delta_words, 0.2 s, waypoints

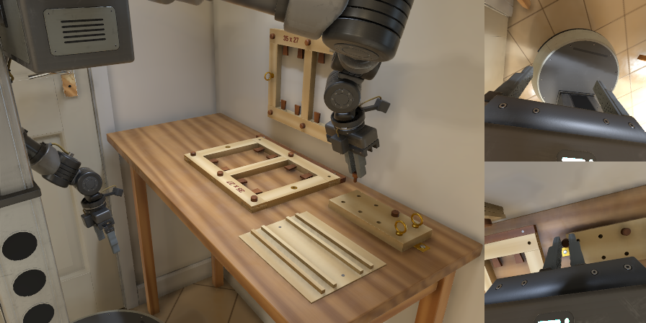R 264 395 843, 29 94 19, 54 0 -84, 14. L -413 730 1036, 18 98 -4, 63 -15 -77, 110. Base. Camera 1270, 0 41 91, 100 0 0

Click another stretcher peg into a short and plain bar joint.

R left 26 down 4 away 53 tipaway 0 close 14 L right 0 B500500500
